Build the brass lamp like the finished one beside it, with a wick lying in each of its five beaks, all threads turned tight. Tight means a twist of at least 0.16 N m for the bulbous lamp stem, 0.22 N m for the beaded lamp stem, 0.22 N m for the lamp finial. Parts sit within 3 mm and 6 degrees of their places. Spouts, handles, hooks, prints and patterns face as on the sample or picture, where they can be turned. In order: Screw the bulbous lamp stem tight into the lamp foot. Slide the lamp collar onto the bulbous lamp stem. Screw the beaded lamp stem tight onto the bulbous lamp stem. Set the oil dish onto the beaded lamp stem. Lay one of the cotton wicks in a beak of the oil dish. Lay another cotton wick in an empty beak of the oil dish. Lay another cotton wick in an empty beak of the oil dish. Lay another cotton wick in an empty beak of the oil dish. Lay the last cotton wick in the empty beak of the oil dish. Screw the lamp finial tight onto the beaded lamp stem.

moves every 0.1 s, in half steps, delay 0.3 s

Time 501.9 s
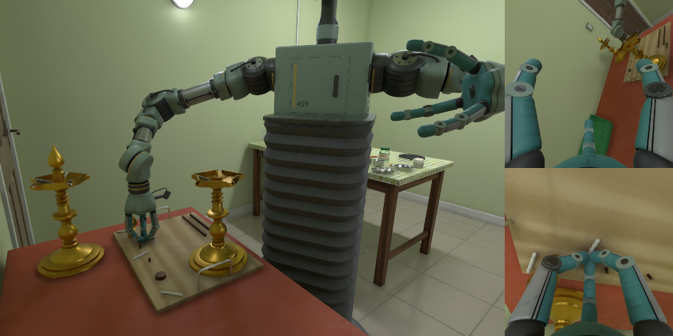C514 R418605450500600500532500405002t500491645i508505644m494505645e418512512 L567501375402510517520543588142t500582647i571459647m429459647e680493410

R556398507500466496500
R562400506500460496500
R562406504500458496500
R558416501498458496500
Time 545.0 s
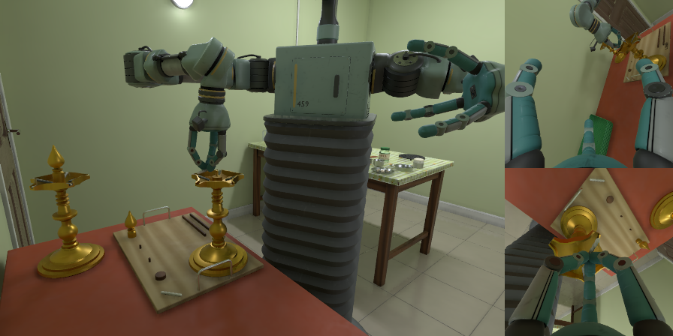C514 R474542419490599507421488560002t500492646i506505645m492507645e425485459 L568501375402510517520543588142t500582647i571459647m429459647e680493410

R500514504500498500500
R497528506500494500500
R495534506
R495524506
R498512504500500500500
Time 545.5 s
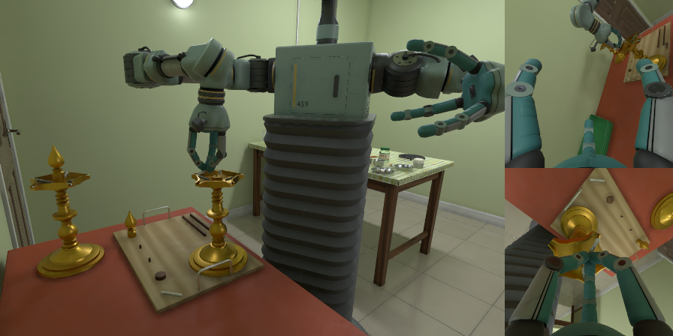C514 R474544419490599507420488559002t500492646i506505645m492507645e425486459 L568501375402510517520543588142t500582647i571459647m429459647e680493410

hold
hold
hold
Rt500496499i503502500m502496500
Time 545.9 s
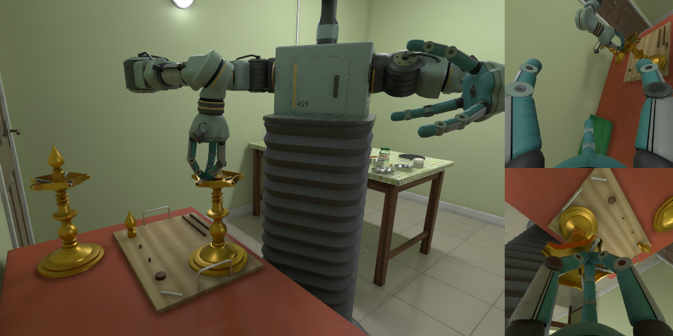C514 R474548419490599507420488558002t500492646i506505645m492507645e425488460 L568501375402510517520543588142t500582647i571459647m429459647e680493410

Rm501494500
Rt500496500i503502500m500493500
Rt500495500i501500500m502496500
Rt500495500i499500500m503499500
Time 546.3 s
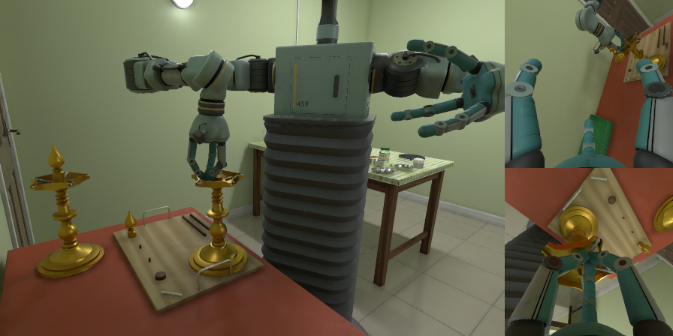C514 R474548419490599507420488558004t500489645i507506645m492504645e425488460 L568501375402510517520543588142t500582647i571459647m429459647e680493410

Ri499499500m503503501
Rt500500501m500504501
Ri500499501m498503501
hold
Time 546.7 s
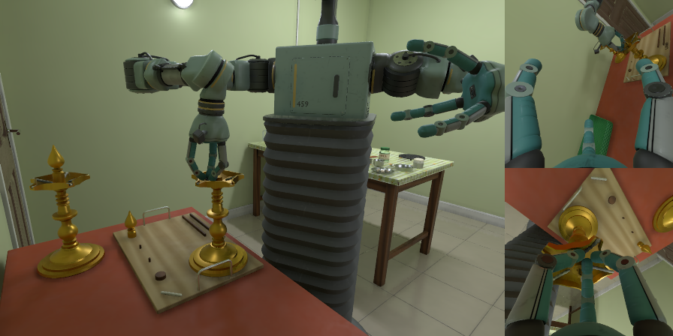C514 R474548419490599507420488558007t500483646i508507645m494502645e425488460 L568501375402510517520543588142t500582647i571459647m429459647e680493410

hold
Ri500499500
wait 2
R500476502
R502456498500498500500
R497450488500492500500
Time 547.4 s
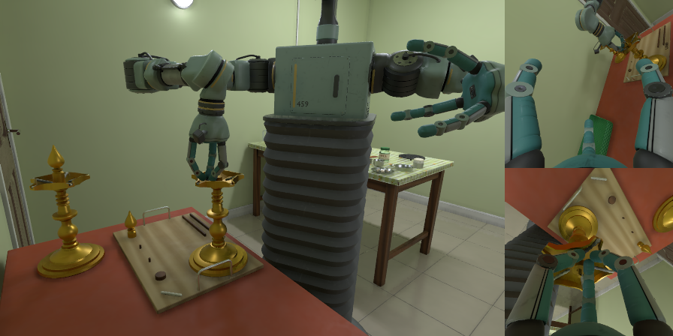C514 R474548419490599507420488558007t500484647i509505646m492505646e425488460 L568501375402510517520543588142t500582647i571459647m429459647e680493410

R488462475500484500500
R474482461502472500500e509484487
R466496453502464500500
R463510450502460500500
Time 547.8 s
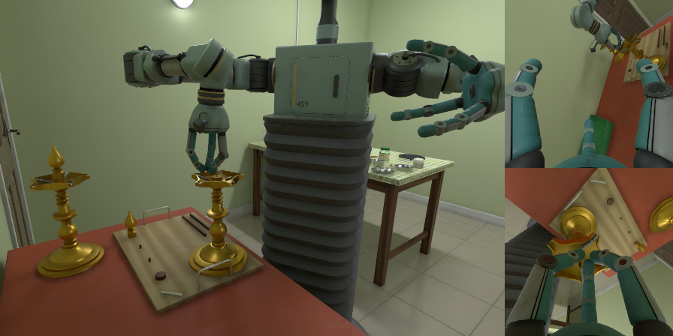C514 R473541417490599507417488555007t500484647i509505646m492505646e426483459 L568501375402510517520543588142t500582647i571459647m429459647e680493410

R464516454502458498500
R470522459502456498500
R473526465500456498500
R475528467500458498500
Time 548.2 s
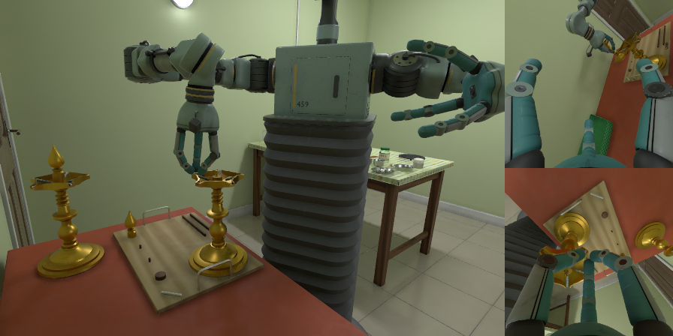C514 R467542407489599506407487533007t500484647i509505646m492505646e427481457 L568501375402510517520543588142t500582647i571459647m429459647e680493410

R477528472500458498500
R478530474502458498500
R480530476502456498500
R480532478500458498500
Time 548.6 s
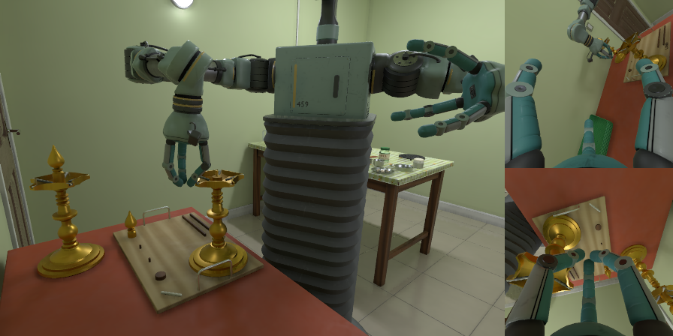C514 R462547401489599505401488507007t500484647i509505646m492505646e428482455 L568501375402510517520543588142t500582647i571459647m429459647e680493410

R482534480500458498500
R484536482500458498500
R485536485502458498500
R485536485500458496500
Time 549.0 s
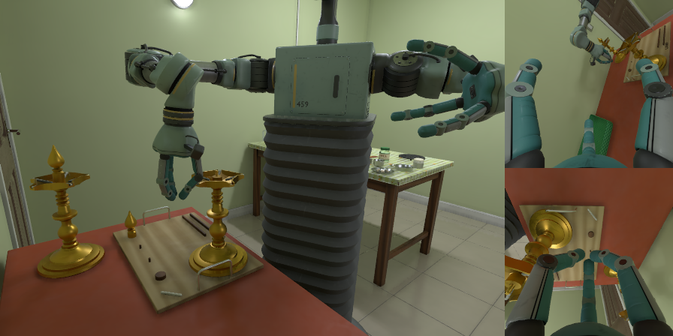C514 R459553396489599503403490480007t500484647i509505646m492505646e428484454 L568501375402510517520543588142t500582647i571459647m429459647e680493410

R487538487500458496500
R487540489500458496500
R489540491502456496500
R489540491502456496500
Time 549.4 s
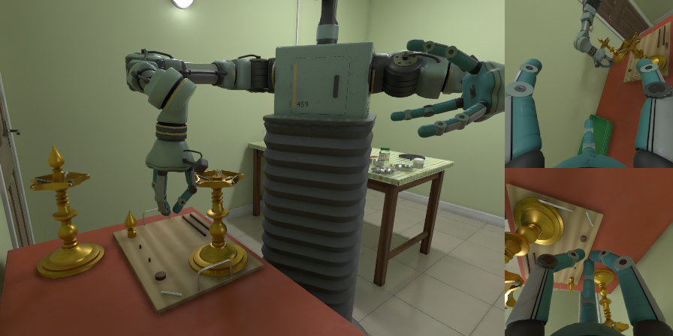C514 R456561392490600501411492454007t500484647i509505646m492505646e429487453 L568501375402510517520543588142t500582647i571459647m429459647e680493410

R493542491500458496500
R493546493500458496500
R492546495500458496500
R492548497500458496500
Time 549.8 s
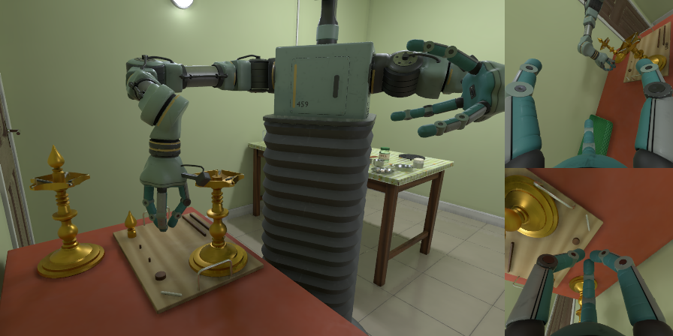C514 R454569390493600500427495432007t500484647i509505646m492505646e430491452 L568501375402510517520543588142t500582647i571459647m429459647e680493410

R494550497500458496500
R496554500500458496500
R498558502501458494500
R498562504501458494500
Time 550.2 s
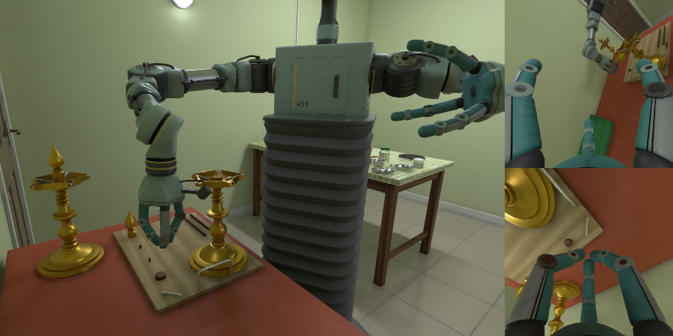C514 R453578389495600499448497415007t500484647i509505646m492505646e431496451 L568501375402510517520543588142t500582647i571459647m429459647e680493410

R500566504500460496500
R499562506500468496500
R499552506500480498500
R500532504500490498500
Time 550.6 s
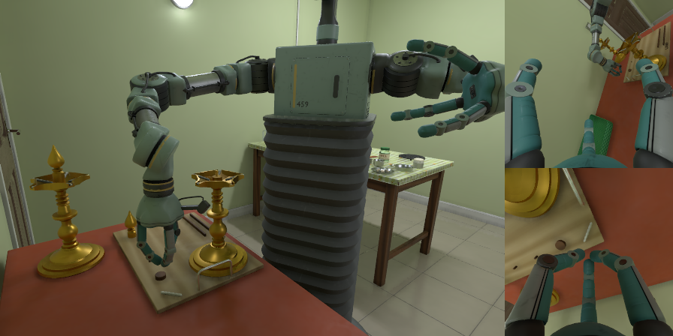C514 R453589388499600499473499404007t500484647i509505646m492505646e433502451 L568501375402510517520543588142t500582647i571459647m429459647e680493410

hold
hold
hold
hold
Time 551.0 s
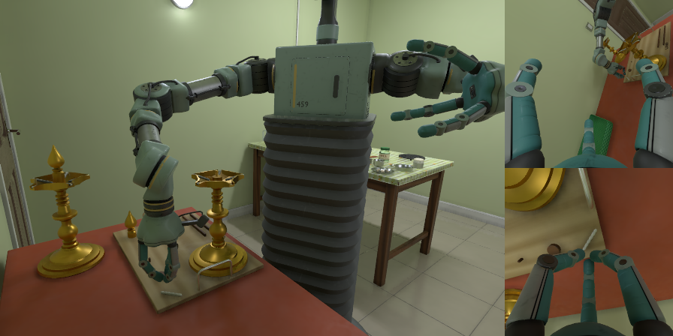C514 R453597389500600500482500402007t500484647i509505646m492505646e434507450 L568501375402510517520543588142t500582647i571459647m429459647e680493410

hold
R498516504t500496500i509505500m491505500
R500536504
R500550504500502502500t500496500
R500546504
R500534504m498501500
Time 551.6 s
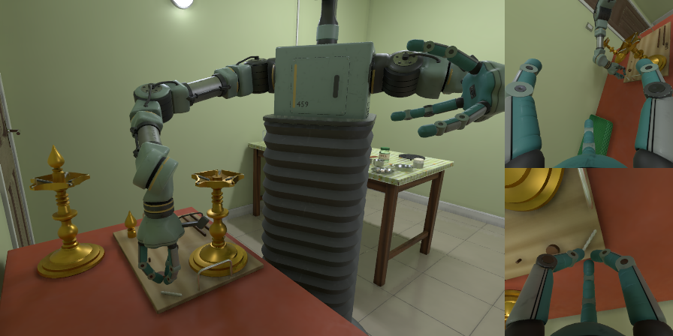C514 R453600389500600500482500402017t500482647i514508646m487508646e435508450 L568501375402510517520543588142t500582647i571459647m429459647e680493410

R500524504500500500500
hold
hold
hold
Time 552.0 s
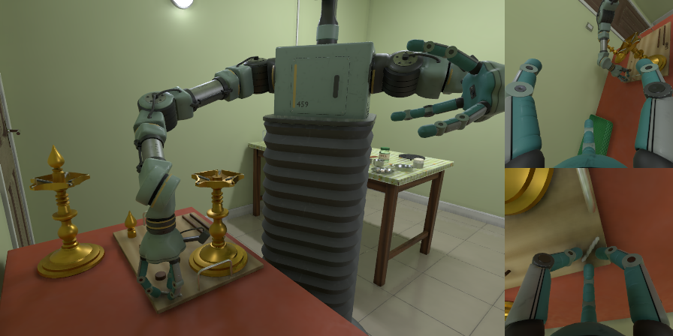C514 R453607389500600500481500402024t500480646i517510646m483510646e437513449 L568501375402510517520543588142t500582647i571459647m429459647e680493410

hold
Rt500504500i497498500m503498500
Rm504498500
Rt500505500i496498500
Rt500505500i496497500m504498500
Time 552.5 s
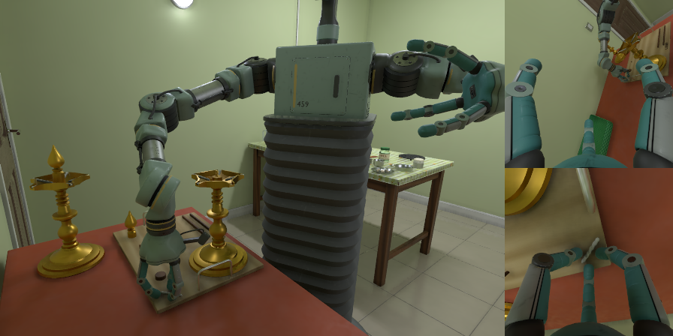C514 R453607389500600500481500402024t500480647i517510646m483510646e438513449 L568501375402510517520543588142t500582647i571459647m429459647e680493410

Rt500506500i496498500m504498500
R498506500t500506499i496498500m504498500
Rt500507499i496498500m503498500
Rt500505498i497498499m503498499
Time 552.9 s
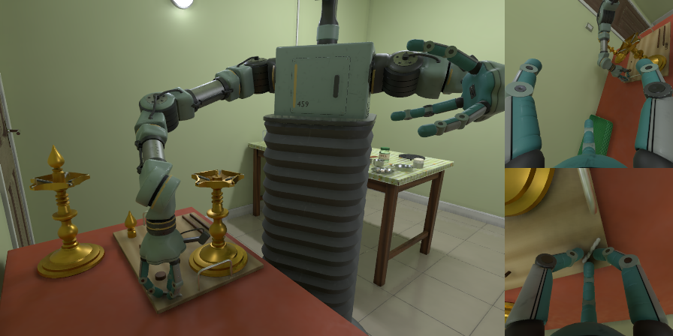C514 R453607389500600501481501402015t500482648i513507647m488507646e438513449 L568501375402510517520543588142t500582647i571459647m429459647e680493410

Rt500510496i493495496m507496496
Rt500514493i488493492m512493492
Rt500513494i489493493m511493493
Rt500507497i493496496m507496496
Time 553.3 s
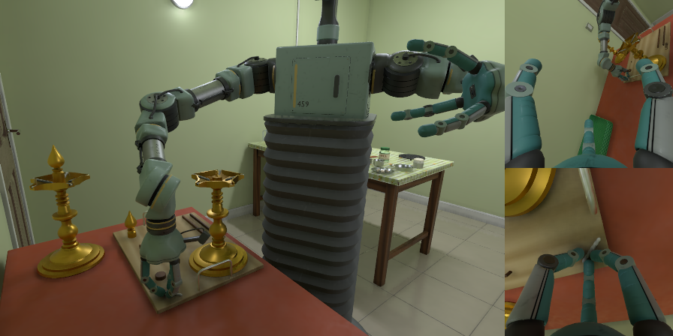C514 R453607389500600501481501402006t500485647i508505645m492504645e438513448 L568501375402510517520543588142t500582647i571459647m429459647e680493410

Rt500503499i497499499m503499499
hold
hold
hold
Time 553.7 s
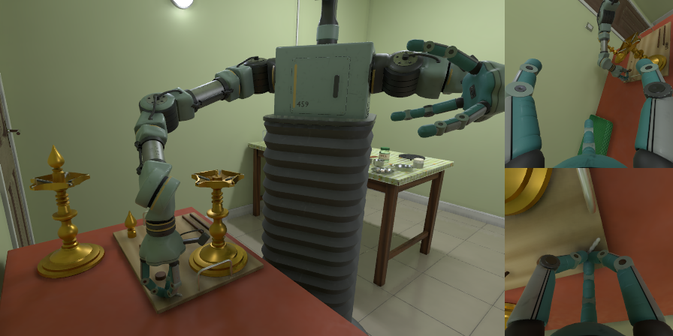C514 R453607389500600500481500402001t500489645i507504645m494504644e438513448 L568501375402510517520543588142t500582647i571459647m429459647e680493410

R500490502e500502502
R500474502e494490503
R504446498500504500500m503498498e487472505
R509422495498510502500t500503499
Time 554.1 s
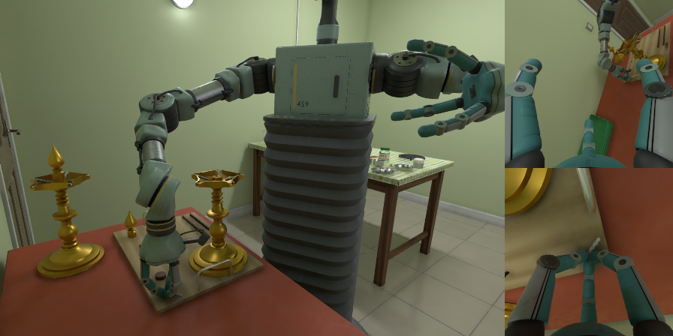C514 R453607389500600500481500402001t500489645i507504645m494504645e438513449 L568501375402510517520543588142t500582647i571459647m429459647e680493410

R517398494498518502500
R522384496498522502500
R528376501498528504500
R533376507496530504500
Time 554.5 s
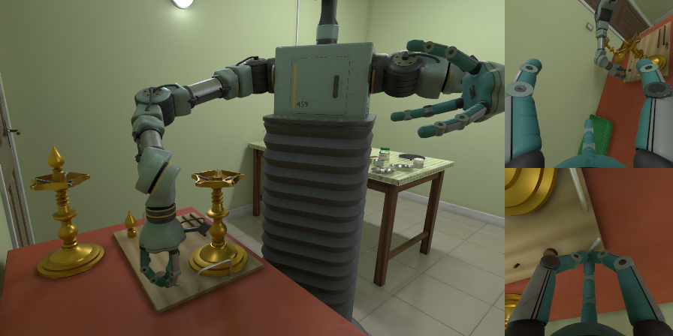C514 R455595388499600499476499403001t500490645i507504645m494504645e435506449 L568501375402510517520543588142t500582647i571459647m429459647e680493410

R539380516496534504500
R540384526496536502500
R545388538496536502500
R547392551496536504500
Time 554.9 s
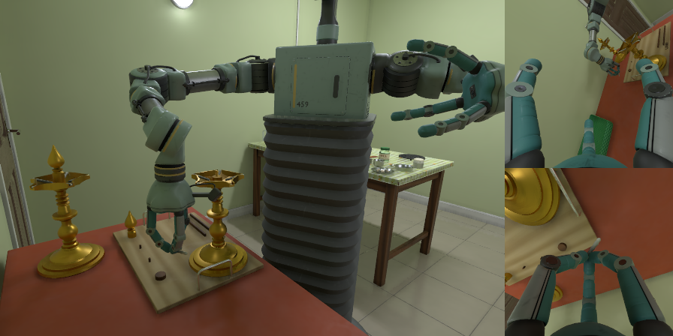C514 R462570389496600497456495411001t500490645i507504645m494504645e431493450 L568501375402510517520543588142t500582647i571459647m429459647e680493410

R550400561496536504500e488454517
R554408569496536502500
R555420582496534502500
R556432590496530502500
